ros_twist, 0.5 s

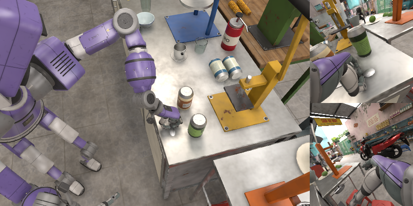R 584 -85 966, 47 73 -50, 88 -46 14, 96, tips 15 -12 123, 21 106 124, 4 106 125, -13 107 122. L 544 308 816, 15 -15 -98, -71 -71 0, 2, tips 18 -33 106, 19 -55 108, 7 -45 63, -10 -43 57. Camera 703 -108 1694, -28 47 -84, 86 51 0

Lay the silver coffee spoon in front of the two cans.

right_twist: {linear: {x: 0.000, y: 0.000, z: 0.000}, angular: {x: 0.00, y: 0.00, z: 0.00}}
right_gripper: {position: 0.096}
right_thumb: {thumb_x: 0.000, thumb_y: 0.000, thumb_z: 0.000}
right_index: {index_x: 0.000, index_y: 0.000, index_z: 0.000}
right_middle: {middle_x: 0.000, middle_y: 0.000, middle_z: 0.000}
right_ring: {ring_x: 0.000, ring_y: 0.000, ring_z: 0.000}
left_twist: {linear: {x: 0.000, y: 0.000, z: 0.005}, angular: {x: 0.00, y: 0.00, z: 0.00}}
left_gripper: {position: 0.027}
left_thumb: {thumb_x: -0.004, thumb_y: 0.027, thumb_z: -0.002}
left_index: {index_x: -0.007, index_y: -0.038, index_z: -0.004}
left_middle: {middle_x: 0.000, middle_y: 0.003, middle_z: 0.022}
left_ring: {ring_x: 0.000, ring_y: 0.007, ring_z: 0.019}
